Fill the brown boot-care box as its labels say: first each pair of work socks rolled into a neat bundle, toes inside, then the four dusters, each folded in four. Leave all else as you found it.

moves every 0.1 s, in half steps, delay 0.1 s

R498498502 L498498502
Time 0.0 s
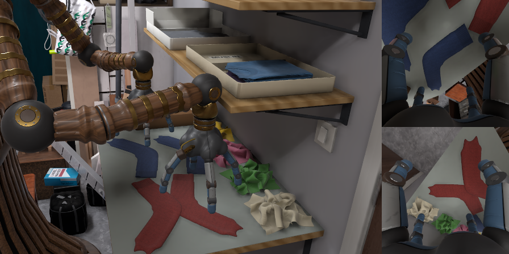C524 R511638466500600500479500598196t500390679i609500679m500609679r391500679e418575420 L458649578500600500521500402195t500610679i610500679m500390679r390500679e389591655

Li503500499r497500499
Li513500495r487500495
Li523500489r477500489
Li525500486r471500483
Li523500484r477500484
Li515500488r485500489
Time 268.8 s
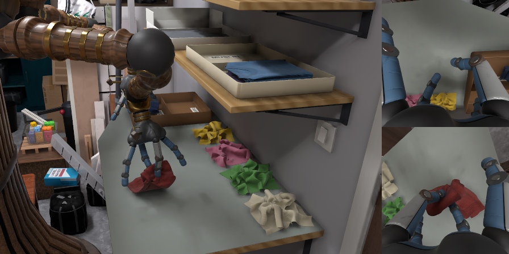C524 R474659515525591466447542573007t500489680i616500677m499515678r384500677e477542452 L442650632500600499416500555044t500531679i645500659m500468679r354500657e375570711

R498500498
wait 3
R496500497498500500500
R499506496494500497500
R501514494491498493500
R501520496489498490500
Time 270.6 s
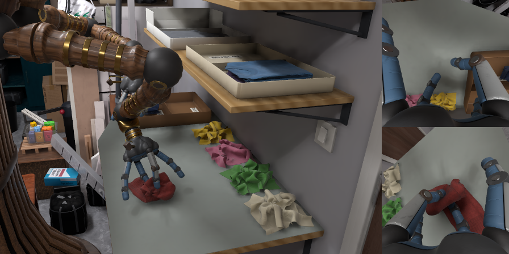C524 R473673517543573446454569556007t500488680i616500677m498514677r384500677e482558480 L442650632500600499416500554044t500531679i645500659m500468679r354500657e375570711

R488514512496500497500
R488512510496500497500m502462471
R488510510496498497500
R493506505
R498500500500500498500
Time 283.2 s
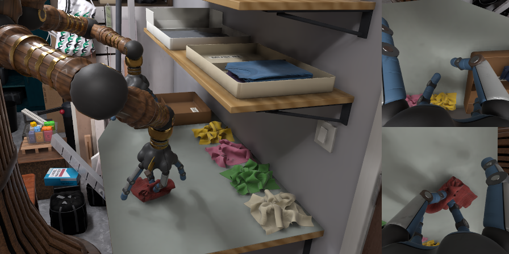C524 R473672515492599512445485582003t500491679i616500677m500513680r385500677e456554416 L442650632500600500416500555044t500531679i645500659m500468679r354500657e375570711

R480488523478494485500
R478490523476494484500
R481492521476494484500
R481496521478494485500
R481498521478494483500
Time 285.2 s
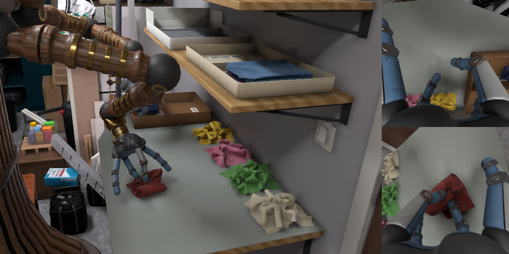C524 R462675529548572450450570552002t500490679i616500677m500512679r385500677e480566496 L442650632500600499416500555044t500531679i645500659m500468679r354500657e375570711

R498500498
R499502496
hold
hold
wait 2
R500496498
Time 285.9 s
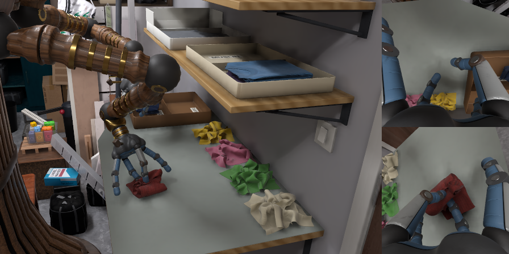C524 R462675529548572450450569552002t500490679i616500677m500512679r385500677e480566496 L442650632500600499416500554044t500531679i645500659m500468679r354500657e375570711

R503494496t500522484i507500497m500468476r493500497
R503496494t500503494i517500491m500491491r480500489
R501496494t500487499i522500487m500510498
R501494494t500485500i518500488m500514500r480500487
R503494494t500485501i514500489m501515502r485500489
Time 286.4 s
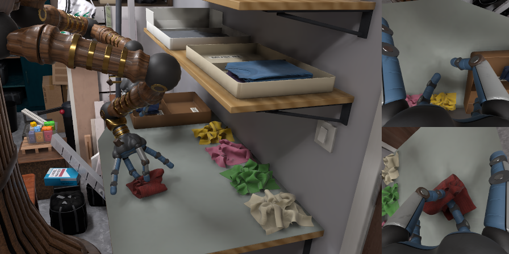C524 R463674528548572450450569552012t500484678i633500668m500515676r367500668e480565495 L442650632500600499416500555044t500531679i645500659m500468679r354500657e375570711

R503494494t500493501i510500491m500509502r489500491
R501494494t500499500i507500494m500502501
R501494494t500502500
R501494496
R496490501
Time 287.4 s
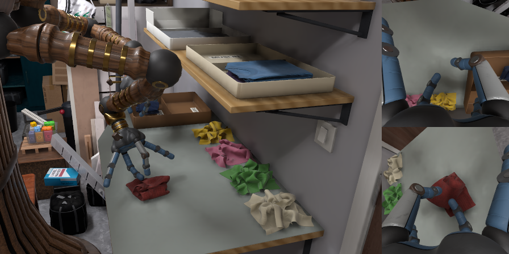C524 R462669530548572450450570552030t500475679i646500657m500525679r354500657e481563495 L442650632500600499416500555044t500531679i645500659m500468679r354500657e375570711

R491492503
hold
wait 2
R498498498
R499494496504500503500t500494500m500506500e504488488
R501488494511500510500t500489500m500511500e508472463
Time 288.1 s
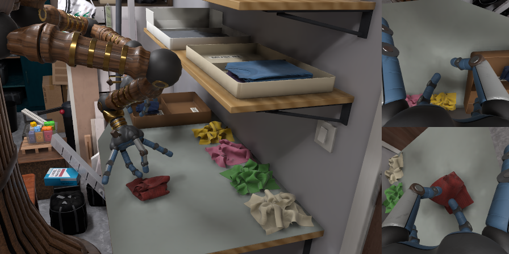C524 R461668531548572450450570552030t500475679i646500657m500525679r354500657e481563496 L442650632500600499416500555044t500531679i645500659m500468679r354500657e375570711

R501484490516500515500t500485500m500515500
R502482488518500517500
R502484488519500519500
R502484488519500519500
R502486486521500519500
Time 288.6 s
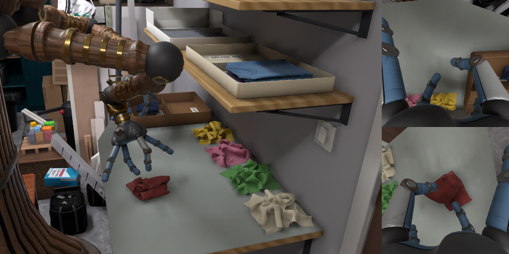C524 R461664529538584461441554560061t500460679i646500657m500540679r354500657e482554480 L442650632500600499416500555044t500531679i645500659m500468679r354500657e375570711

R504488486521500521500
R502490484523500522500
R502492484525502522500
R505496482525502524500e465482396
R507498481527500524500e459482399
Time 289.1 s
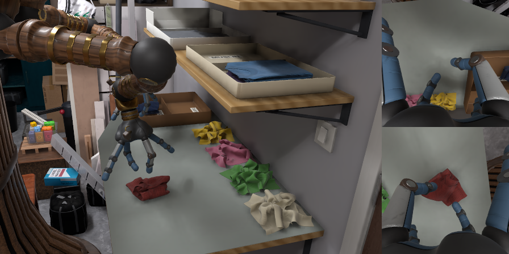C524 R461662527519596480433528569062t500459679i646500657m500541679r354500657e477547453 L442650632500600499416500555044t500531679i645500659m500468679r354500657e374570711

R511498481527500524500e454490402
R513500482526502526500
R513500484526502526500
R515502484527502524500
R517504484525502522500
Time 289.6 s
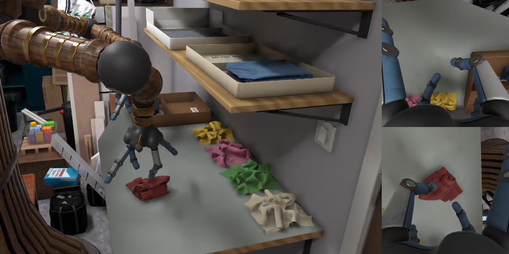C524 R464662523495600504431494572062t500459679i646500657m500541679r354500657e465545427 L442650632500600499416500555044t500531679i645500659m500468679r354500657e374570711

R518504485523502522500
R518504487523500522500
R518504489521500519500
R516506488520502517500e470542473
R516506486520502517500e473542480
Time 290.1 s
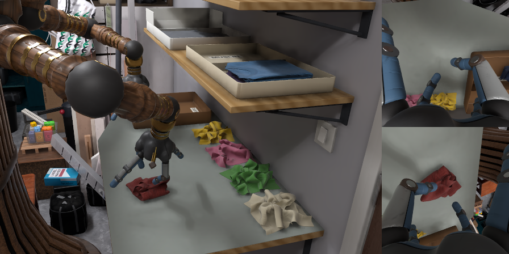C524 R468663520475593526436464568062t500459679i646500657m500541679r354500657e453553413 L442650632500600499416500555044t500531679i645500659m500468679r354500657e375570711

R516506488520500517500e478544487
R516508490518500515500e481550493
R511508492512500512500
hold
hold
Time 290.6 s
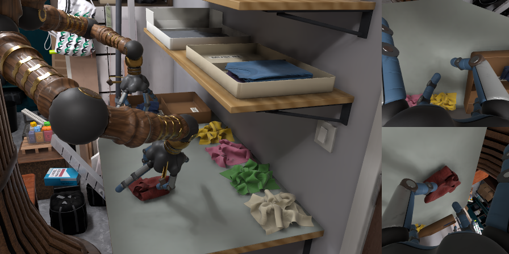C524 R473664518462583541443444561062t500459679i646500657m500541679r354500657e446564409 L443650632500600500416500555044t500531679i645500659m500468679r354500657e375570711

hold
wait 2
R498498500
hold
R498498502
hold
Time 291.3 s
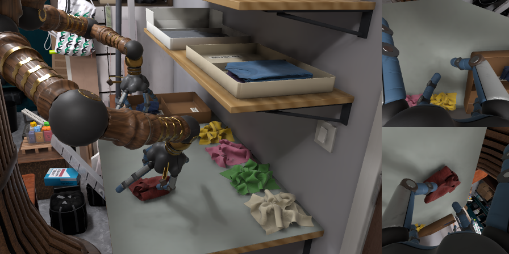C524 R473664518462583541443444560062t500459679i646500657m500541679r354500657e446565409 L442650632500600500416500555044t500531679i645500659m500468679r354500657e375570711

hold
hold
R491510505500506500500t500494500m500506500
R485522508500510500500t500492500m500508500
R482530509500508500500
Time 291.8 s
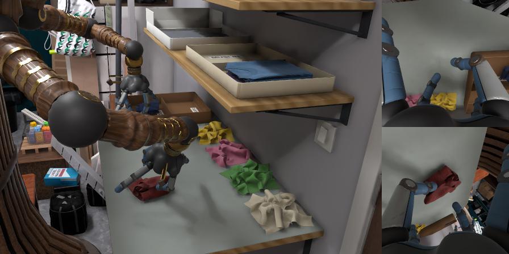C524 R472666519463583542445444562067t500456679i646500657m500543679r354500657e446565409 L442650632500600500416500555044t500531679i645500659m500468679r354500657e375570711

R487536508500508500500e499520506
R491536507
R495530503
R496516501
hold
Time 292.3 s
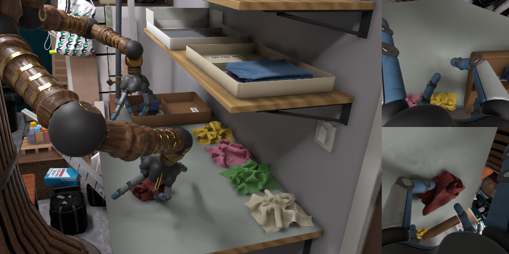C524 R470675521464583543448444564076t500453678i646500657m500548679r354500657e445571410 L443650632500600500416500555044t500531679i645500659m500468679r354500657e375570711

Rt500498501
Rt500497501
hold
Rt500500501m500497500
R498502502t500503501m500495500
R496504501m500495500
R495504503t500503501m500495500
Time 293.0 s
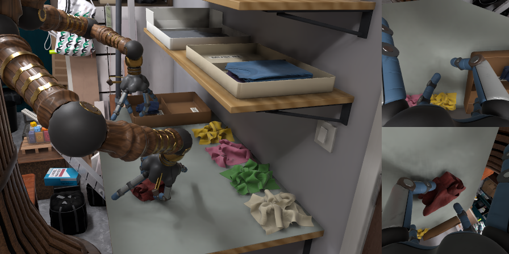C524 R470675521465583543448444565070t500456678i646500657m500545679r354500657e445571410 L442650632500600500416500555044t500531679i645500659m500468679r354500657e375570711

R495504503t500504501m500495500
Rt500504501m500495500
R495502503t500504501m500495500
R495504503t500504500m500495500
R496504501t500505500m500495500
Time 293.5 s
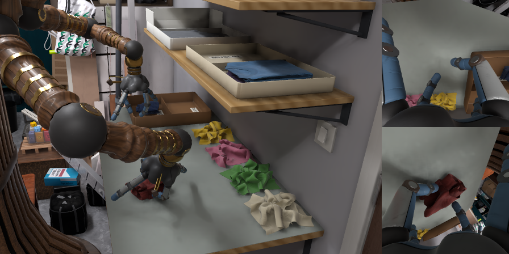C524 R469676521465583543448444565055t500464679i646500657m500539679r354500657e445572410 L442650632500600500416500555044t500531679i645500659m500468679r354500657e375570711

R496502501t500504500m500495500
R496502501t500504501m500495500
R496502501t500504501m500495500
R498504502t500504500m500494500
R498504502t500505500m500494500
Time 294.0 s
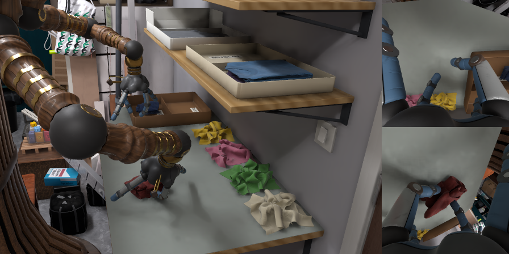C524 R469677522465583543448444564041t500471679i646500657m500532679r354500657e445573410 L442650632500600500416500555044t500531679i645500659m500468679r354500657e375570711

R496502501t500505500m500494500
R496502501t500504500m500494499
R496502501t500505500m500494499
R498502502t500505500m500494500
R497504504m500495500
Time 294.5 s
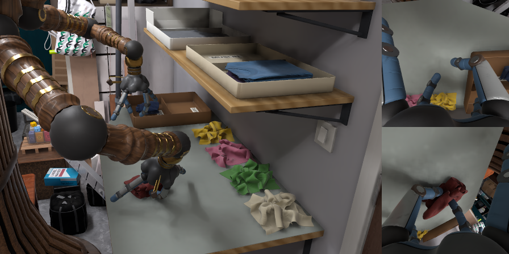C524 R468678522465583543448444564026t500478679i646500657m500524679r354500657e445574411 L442650632500600500416500555044t500531679i645500659m500468679r354500657e375570711

Rt500505500m500495500
R496502501t500505500m500493499
R496502501t500505500m500493499
R496504501t500506500m500493499
R496504501t500506499m500492498
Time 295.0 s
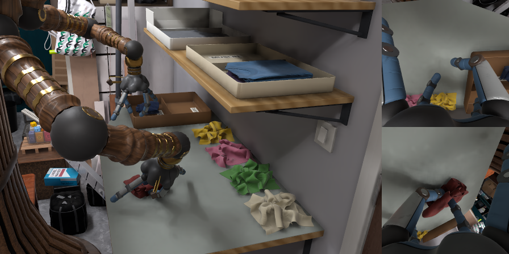C524 R468679522465583543448444564016t500484680i646500657m500519680r354500657e445574411 L442650632500600500416500555044t500531679i645500659m500468679r354500657e375570711

R495504503m500496498
R495504503t500512493i497500503m500479489r503500503
R496506501t500522486i493500506m500464477r507500506
R496506501t500529479i492500506m500454465
R496504501i492500506m500456466r508500506
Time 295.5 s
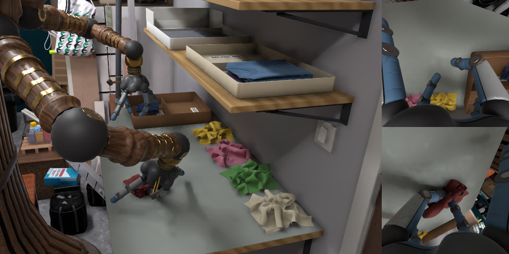C524 R468680523464583544448444564009t500489678i642500661m500517680r358500661e445575411 L442650632500600500416500555044t500531679i645500659m500468679r354500657e375570711

R496504501t500527480i492500506r508500506
Ri492500505r508500506
Ri492500505r508500505
Ri492500505r508500505
Ri492500505r508500505
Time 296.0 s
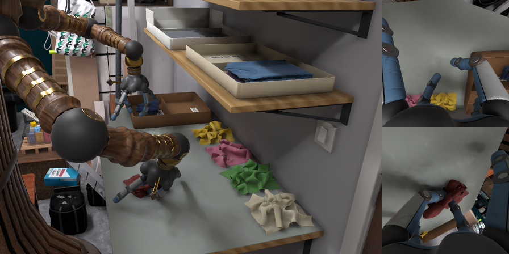C524 R467680523464583544448444564008t500490678i630500669m500517680r370500669e445575411 L442650632500600500416500555044t500531679i645500659m500468679r354500657e375570711

Ri492500505r508500505
Ri491500504r509500505
Ri491500504r506500503
Rr504500502
Rr503500501
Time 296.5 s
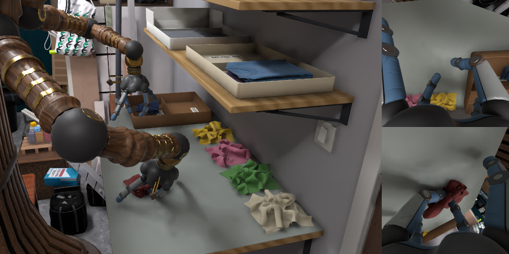C524 R467680523464583544448444564008t500490678i617500676m500517680r380500676e445575411 L442650632500600500416500555044t500531679i645500659m500468679r354500657e375570711

Rr503500501
R496500501493500495500e517482509
R493492503484500487500r502500501
R493486507478500483500
R491484509477500480500
R490482511477500480500e549440538
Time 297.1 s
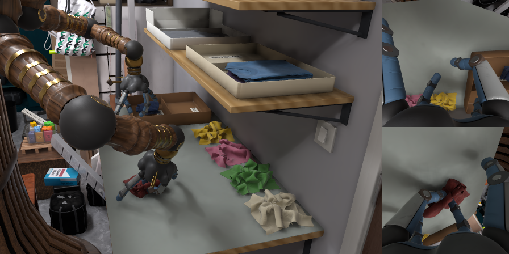C524 R467679524471589535444454569008t500490678i616500677m500517680r384500677e451567414 L442650632500600500416500554044t500531679i645500659m500468679r354500657e375570711

R490480511477500480500e550446546
R488482512476500482500e547458550
R486484514476500482500
R485484516477500480500
R485486516477502480500
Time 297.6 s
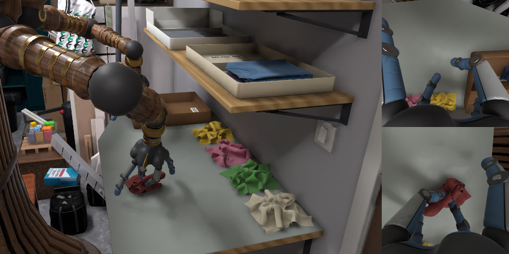C524 R465674526488598514439482577007t500489678i616500677m500516679r385500677e463554426 L442650632500600500416500555044t500531679i645500659m500468679r354500657e375570711

R485488516476502482500
R485488518476500482500m500459468
R485490518476500482500
R485494518476500482500
R483498518476500482500
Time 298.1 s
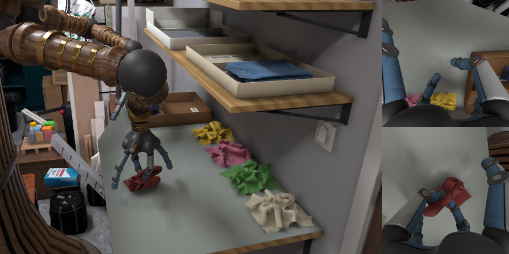C524 R462671530506600492439510579007t500488679i616500677m500515679r385500677e474552446 L442650632500600500416500555044t500531679i645500659m500468679r354500657e375570711

R483498516476500482500
R485500516476500482500e524508607
R488502514477500480500
R488506512477500480500
R486508512476500482500
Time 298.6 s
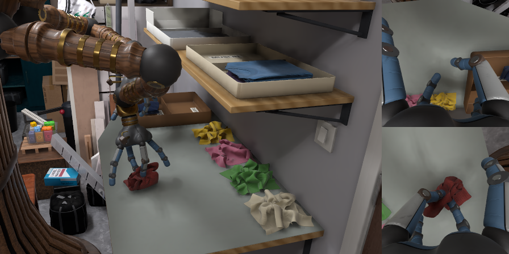C524 R459671535523593471443537573007t500488679i616500677m501514678r385500677e481555473 L442650632500600500416500555044t500531679i645500659m500468679r354500657e375570711

R488510510476500482500
R491512509476502482500
R493514507476502482500m499461470
R493514505476500482500
R494510501482500485500
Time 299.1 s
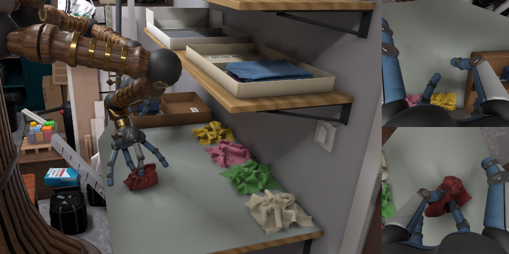C524 R457674537537579451453561563006t500487679i616500677m501513678r385500677e481564499 L442650632500600499416500555044t500531679i645500659m500468679r354500657e375570711

hold
R498502498498500498500
hold
hold
hold
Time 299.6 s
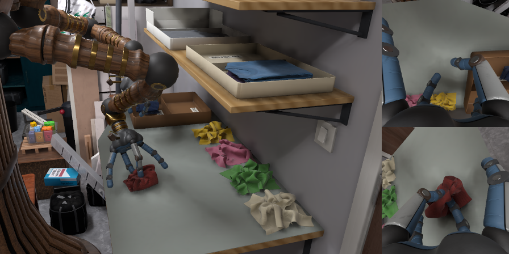C524 R457675537542572444457570557006t500486680i616500677m501512677r385500677e479568507 L442650632500600499416500555044t500531679i645500659m500468679r354500657e375570711

hold
R496496501
R493496505
R491496509
R491496509
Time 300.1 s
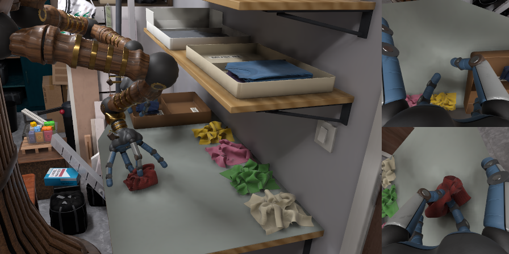C524 R456675539542572444457570558006t500486680i616500677m501512677r385500677e479568507 L442650632500600499416500554044t500531679i645500659m500468679r354500657e375570711

R491498509
R489500508
R489502508e495504518
R491504509e495502518
R493506507
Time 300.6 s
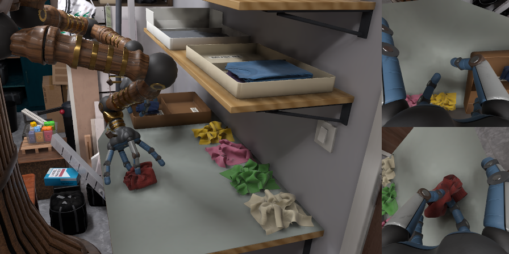C524 R453675542542572444457570557006t500486680i616500677m501512677r385500677e478569511 L442650632500600499416500555044t500531679i645500659m500468679r354500657e375570711

R493506507
hold
hold
R498500498
hold
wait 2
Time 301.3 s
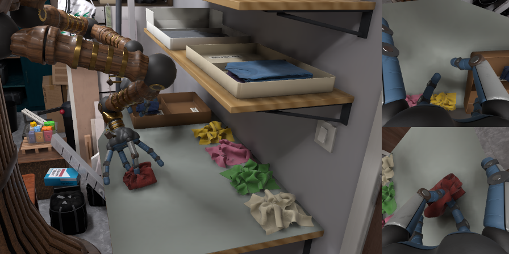C524 R452676543542572444457570557006t500486680i616500677m501512677r385500677e477570513 L442650632500600499416500555044t500531679i645500659m500468679r354500657e375570711

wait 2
R501496496t500528480i502500500m499465473r498500499
R501494494t500515488i511500495m499480485r488500494
R501496494t500497496i518500490m499503497r476500486
R501496494t500488499i525500484m499515501r480500488
R501494494t500488500i521500485m499517503r484500489
R501494494t500488502m500516504r489500491
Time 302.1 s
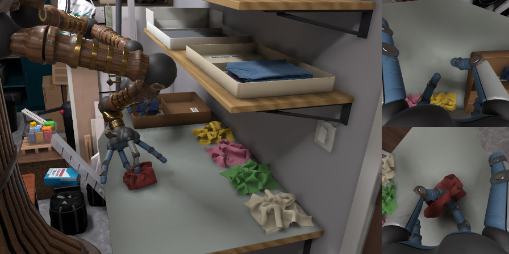C524 R453675542542572444457570557015t500481677i632500668m500516676r366500667e477569512 L442650632500600499416500555044t500531679i645500659m500468679r354500657e375570711

R501494494t500496501m500506502
R503496494t500500501m500500501
R503496494t500502500i501500499m500498500
R501494494r499500499
R501494494m500499499
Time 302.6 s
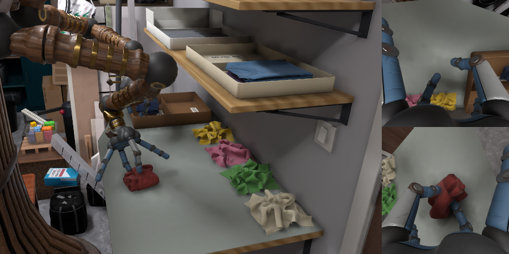C524 R454674541542572444457570557036t500472679i645500658m500528679r355500658e478568511 L442650632500600499416500555044t500531679i645500659m500468679r354500657e375570711

R501494496
R495488503
R491482509
R488480512e501482518
R488482512e500474528
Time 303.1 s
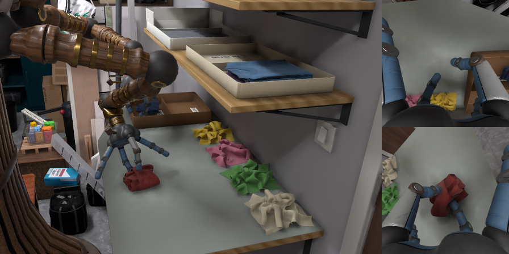C524 R453671542542572444457570558035t500473679i646500658m500527679r354500658e478567511 L442650632500600499416500555044t500531679i645500659m500468679r354500657e375570711

R488482512e499470530
R488482510e498476526
Re500484514
R496496499
hold
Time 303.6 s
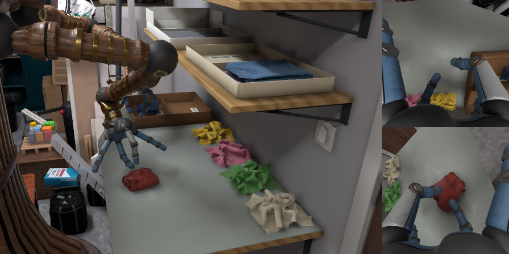C524 R451667545542572444457570557035t500473679i646500658m500527679r354500658e478560518 L442650633500600499416500554044t500531679i645500659m500468679r354500657e375570711

hold
hold
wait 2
R499490496509500507500t500495500m500506501
R499480492516500513500t500492500m500508501
R500476488520500513500t500493500m500507500
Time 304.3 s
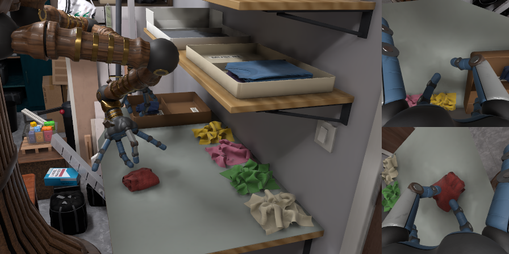C524 R451665545539576447455566560039t500470679i646500658m500529679r354500658e479559515 L442650633500600499416500555044t500531679i645500659m500468679r354500657e375570711

R498478486520500515500
R500478484520500517500
R503478482522500517500
R503480478524502516500
R504482474526504516500
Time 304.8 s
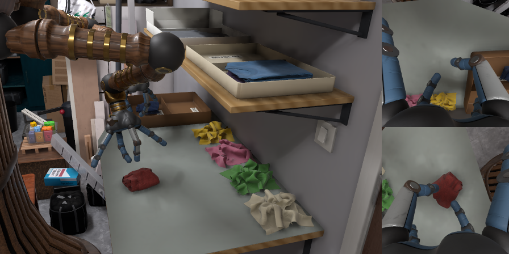C524 R451660542527589464446545571050t500465679i646500658m500535679r354500658e483551493 L442650632500600499416500555044t500531679i645500659m500468679r354500657e375570711

R509482465526510516500
R515482454524514516500e480470362
R517482444524516514500e472454364
R518484436524516514500e457458358
R520486432524514514500e440472345
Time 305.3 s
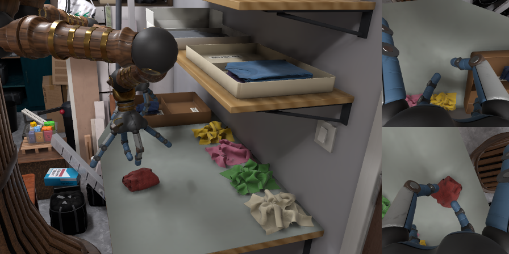C524 R454656531511598485450519585050t500465679i646500658m500535679r354500658e479542457 L442651632500600499416500555044t500531679i645500659m500468679r354500657e374570711

R525486431524514514500e427478352
R525492431524516514500e418484360
R525494431524518514500e413484378
R524496433519518509500e418490399
R524500437512520504500e432498427
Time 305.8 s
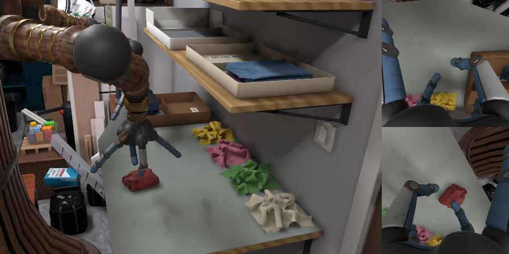C524 R460653513498600507463493593050t500465679i646500658m500535679r354500658e458536418 L442650632500600499416500555044t500531679i645500659m500468679r354500657e374570711

R523500443506520501500e447498450
R522500447504520501500e455492461
R524500451504518501500e459496465
R521502453504516501500e460498468
R519502454504516501500
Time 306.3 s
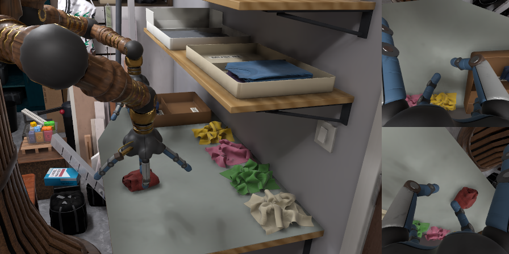C524 R467653498498599514481486597050t500465679i646500658m500535679r354500658e441534402 L442650632500600499416500555044t500531679i645500659m500468679r354500657e375570711

R521502457502516500500
R520502459502516500500
R520502461504514501500
R514502472504510501500
R504500486
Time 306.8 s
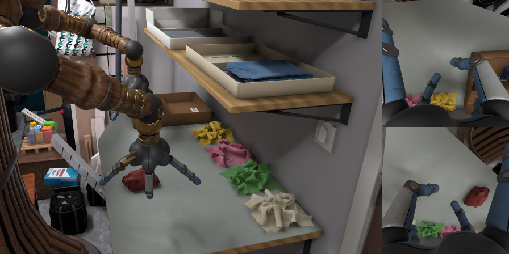C524 R473654486499598517495483598050t500465679i646500658m500535679r354500658e431534394 L442650632500600499416500555044t500531679i645500659m500468679r354500657e375570711

hold
R498498502
hold
hold
Lt500501500r501500501
Lt500512504i497500503m500489504r505500505
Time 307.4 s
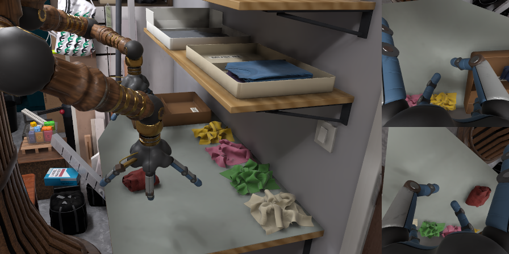C524 R474654485499598518496482598050t500465679i646500658m500535679r354500658e430534393 L443650632500600500416500555044t500531679i645500659m500468679r354500657e375570711

Lt500537508i485500511m500464507r517500513
Lt500558505i473500517m500438504r528500518
Lt500561497i472500515m500434496r531500517
Lt500543493i479500509m500453493
Lt500524493
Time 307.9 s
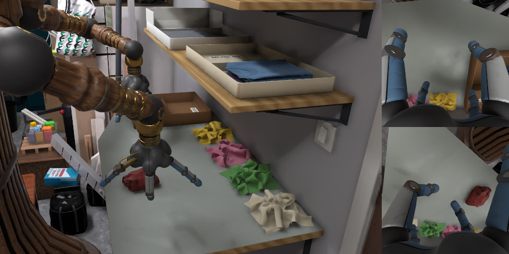C524 R474654485499598518496482598050t500465679i646500658m500535679r354500658e430534393 L442650632500600500416500555170t500595684i616500677m500405684r383500676e375570711

Lr504500502
hold
Lm500499499
L499500496t500491500i496500500m500503499r504500500
L502500476500502500500t500486500i491500500m500508499r510500500
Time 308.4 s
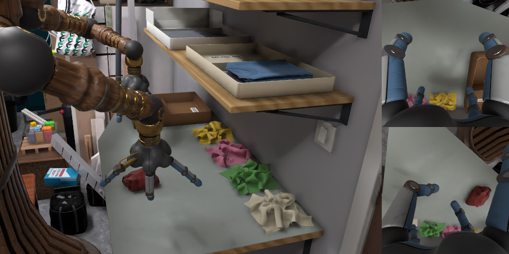C524 R474654485499598518496482598050t500465679i646500658m500535679r354500658e430534393 L442650632500600500416500554195t500611679i610500679m500391679r390500679e375570711

L505502454500504500500i488500500m500511500r512500500
L506502444500504500500t500492500i489500500m500512500r511500500
L506502444500504500500t500495500i489500500m500512500r510500500
L507504442500506498500t500495500i489500500m500512500r510500500
L507504440500506498500t500495500i489500500m500512500r510500500
